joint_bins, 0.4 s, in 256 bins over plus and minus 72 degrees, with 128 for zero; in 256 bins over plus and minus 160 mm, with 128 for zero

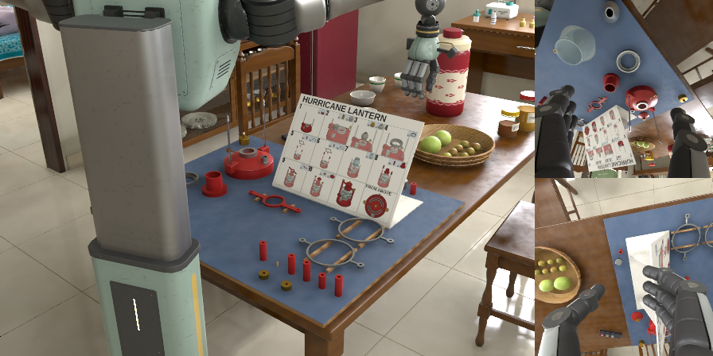R joints 109 51 -121 69 -78 17 -48, 590 -479 348, 0 0 -100, -90 44 0, 52, tips 0 -36 145, 23 34 146, 0 34 146, -23 34 146. L joints 109 75 -124 126 -54 3 -21, 431 272 297, 13 -34 -93, 94 35 1, 126, tips 0 76 145, 23 -74 147, 0 -74 147, -23 -74 147. Torso joints 887. Base. Camera -1028 -651 863, 83 33 -44, 35 -93 -3

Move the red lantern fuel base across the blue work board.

128 129 128 129 128 128 128 105 128 128 128 128 128 128 128 128 128 128 128 128 128 128 128 128 128 128 128 255 128 128 128 128 128 128 128 128 128 128 128 128 128 134 111 138
